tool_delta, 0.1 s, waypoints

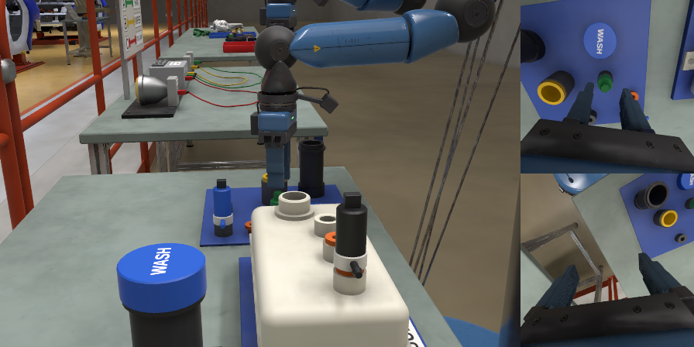R 46 146 1240, 0 100 0, -23 0 -97, 94. L 27 314 951, 1 100 -1, -24 0 -97, 42. Base. Camera 400, -1 31 95, 100 2 0

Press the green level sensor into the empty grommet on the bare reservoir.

R500501500 L499498505501499500500 B500500500
